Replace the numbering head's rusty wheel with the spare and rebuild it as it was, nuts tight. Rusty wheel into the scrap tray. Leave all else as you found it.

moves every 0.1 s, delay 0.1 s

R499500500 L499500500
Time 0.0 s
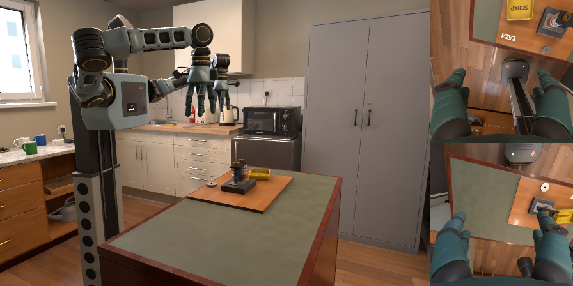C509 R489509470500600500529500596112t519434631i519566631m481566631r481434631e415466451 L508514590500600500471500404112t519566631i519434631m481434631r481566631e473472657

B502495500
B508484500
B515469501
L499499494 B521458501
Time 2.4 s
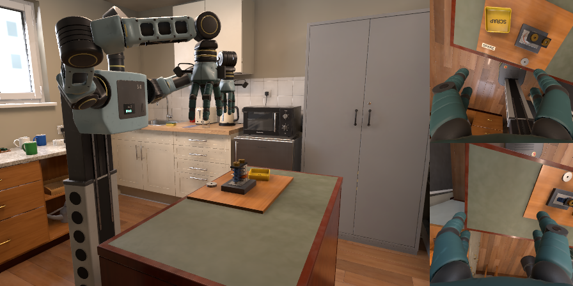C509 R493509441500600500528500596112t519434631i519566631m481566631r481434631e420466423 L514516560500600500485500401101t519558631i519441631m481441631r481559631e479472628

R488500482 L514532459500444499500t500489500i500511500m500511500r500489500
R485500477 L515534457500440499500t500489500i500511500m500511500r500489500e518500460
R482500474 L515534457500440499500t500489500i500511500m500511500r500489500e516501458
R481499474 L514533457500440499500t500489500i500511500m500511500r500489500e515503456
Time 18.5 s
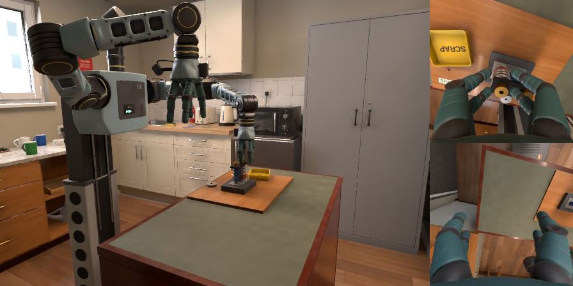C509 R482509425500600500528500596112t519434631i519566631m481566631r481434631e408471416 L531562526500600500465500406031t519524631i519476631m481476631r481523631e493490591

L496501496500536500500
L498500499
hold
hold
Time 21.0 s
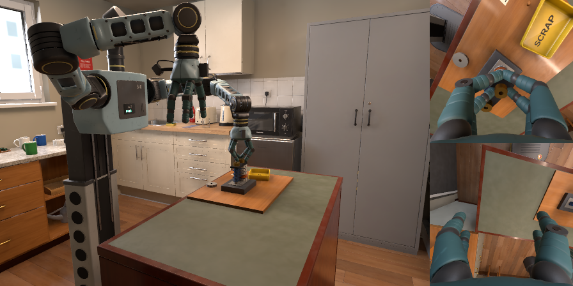C509 R482509425500600500528500596112t519434631i519566631m481566631r481434631e408471416 L525562532500600500594500535000t519508626i519496625m481483630r481516630e492485598

L490499494500429500500t500511504i500486505m500502499r500497499e500493491
L492499493500429500500e500493489
L494499491500429501500t500496499i500504498m500516494r500483493e500495487
L496499491499432500500t500483492i500522488m500529485r500470484
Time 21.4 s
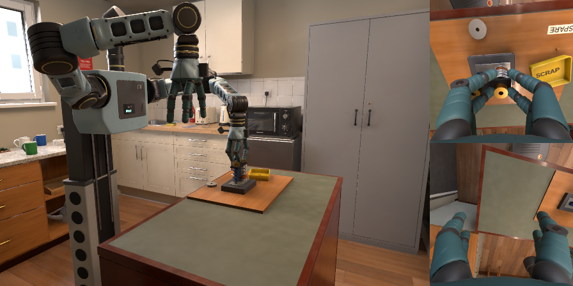C509 R482509425500600500528500596112t519434631i519566631m481566631r481434631e408471416 L522562530500600500547499588017t519518630i519485629m481481631r481517631e492483596

L497499493499451500500t500479489i500529482m500535480r500465479
Lt500485492i500522486
Lt500492497i500512493m500530484r500469483
Lt500499500i500504499m500522490r500477489
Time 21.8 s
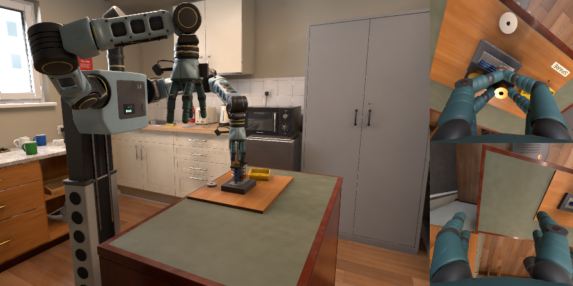C509 R482509425500600500528500596112t519434631i519566631m481566631r481434631e408471416 L522562527500600500496500600000t519507626i519497623m481483630r481516630e492481593

L499499501500500500500t500505502i500495503m500513495r500486495
Lt500511504i500486506m500503500r500496499
Li500486505m500502499r500497499
L499499501t500499499i500501499m500515494r500483493
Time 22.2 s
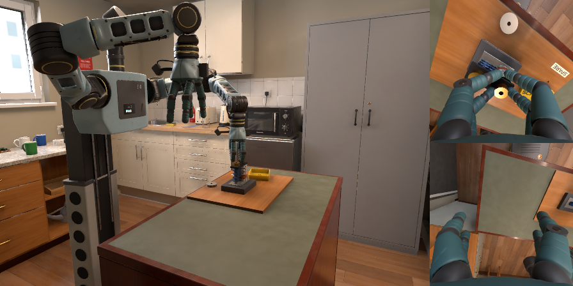C509 R482509425500600500528500596112t519434631i519566631m481566631r481434631e407471416 L522562527500600500495500600013t519516629i519488628m481482631r481518631e492481593

Lt500485492i500520488m500529485r500470484
Lt500479490i500529483m500534480r500464479
Lt500485492i500522486r500465479
L499498501500501500500t500492496i500513492m500530484r500470483
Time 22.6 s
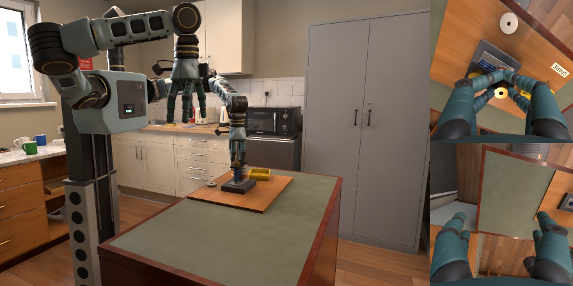C509 R482509425500600500528500596112t519434631i519566631m481566631r481434631e408471416 L522562527500600500495500600000t519508625i519497623m481483630r481516630e492481593

L499498501500502500500t500503502i500498501m500515494r500484493
L499498503500510500500t500515506i500482507m500499500r500502500
L499498505500522500500t500518506i500477508m500494501r500507501
L500498507500538500500t500514504i500480506m500493501r500507501
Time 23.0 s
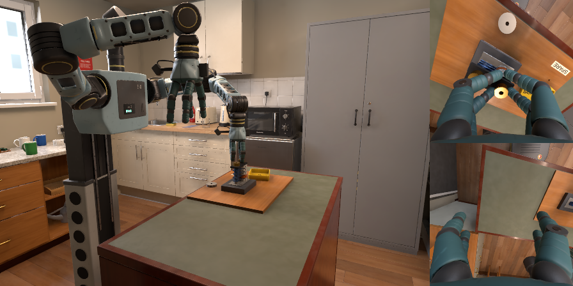C509 R482509425500600500528500596112t519434631i519566631m481566631r481434631e408471416 L522562527500600500502500600009t519515629i519490627m481482630r481518631e492481593

L501499509500553500500m500493501r500507501
L503499510499564500500t500501500i500496501m500497500r500503500
L505500511500569500500i500499500
L508499509500570500500m500501500r500499500
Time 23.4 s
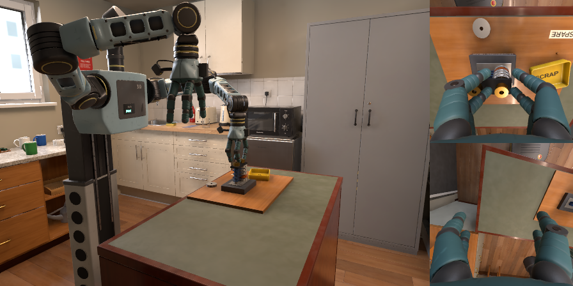C509 R482509425500600500528500596112t519434631i519566631m481566631r481434631e407471416 L523562530500600500559500581034t519525631i519475631m481476631r481524631e492483596

L509500507500570500500t500499500i500501500
L510500505500570500500
L510500503499571499500t500499500i500501500e501504497
L510500500499571499500e501505495
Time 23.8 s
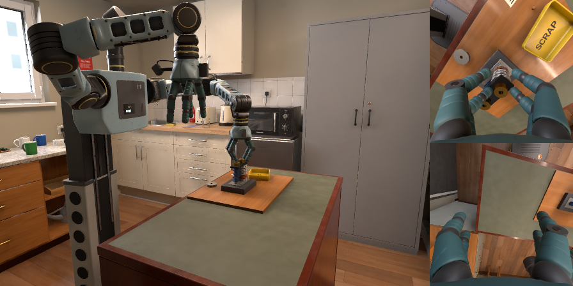C509 R482509425500600500528500596112t519434631i519566631m481566631r481434631e408471416 L526562532499600500599500512032t519524631i519476631m481477631r481523631e492485598

L509499498500571500500
L509499496500570500500
L507499494500570500500
L506500492499570499500
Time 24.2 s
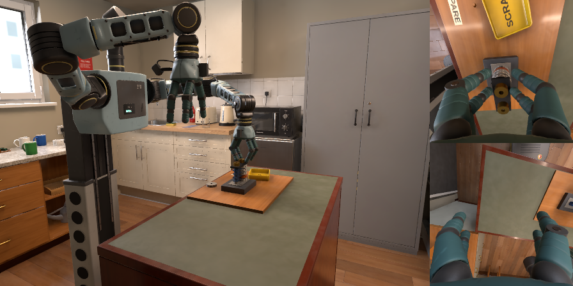C509 R482509425500600500528500596112t519434631i519566631m481566631r481434631e408471416 L530562531499600500576501435032t519524631i519476631m481477631r481523631e493487596

L504500491499571499500
L502499491500571499500
L499499490500571500500
L497499490500570500500
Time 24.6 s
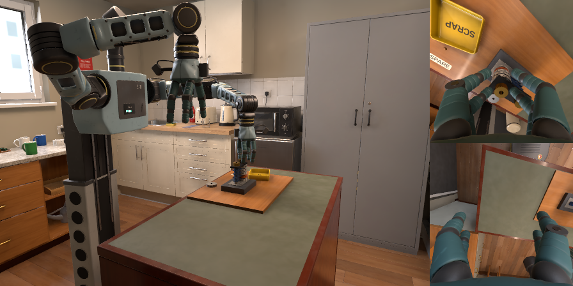C509 R482509425500600500528500596112t519434631i519566631m481566631r481434631e408471416 L531562527500600500504500400032t519524631i519476631m481477631r481523631e493490593

L495501491499570500500e500502491
L495501494499556500500
L497501497499534500500
hold
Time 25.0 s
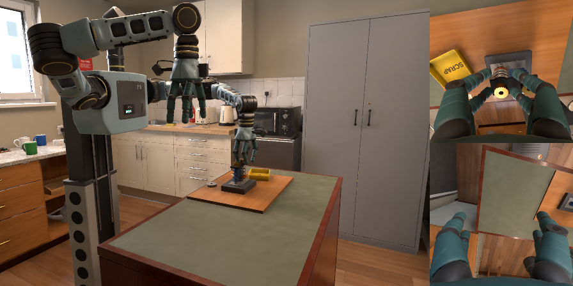C509 R482509425500600500528500596112t519434631i519566631m481566631r481434631e408471416 L530562524500600500432500427032t519524631i519476631m481477631r481523631e493491590

hold
hold
Lt500498500i500501500m500502500r500498500
L499499501500499499500t500487500i500512500m500512500r500487500
Lm500512500
